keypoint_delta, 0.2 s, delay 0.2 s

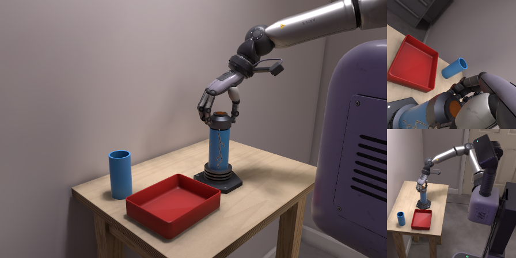R 66 215 730, 1 100 0, -95 1 -31, 46, tips 14 10 104, 18 68 105, 3 69 105, -11 65 102. Base. Camera 380, 0 31 95, 100 -1 0

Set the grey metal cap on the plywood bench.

R503500503445500529552499469t500518497i500491499m501493499r500499500 B500500500
